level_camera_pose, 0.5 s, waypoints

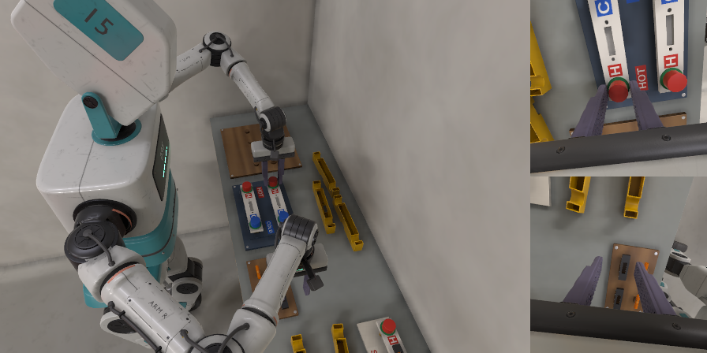R 59 883 434, 0 100 0, -98 0 -22, 53. L 12 933 858, 0 100 0, -98 0 -19, 37. Base. Camera 991, -1 73 68, 100 2 0
R515721359500600500402500478053 L503733465500600500402500481037 B500500500

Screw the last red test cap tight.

L503733465500600500402500482000
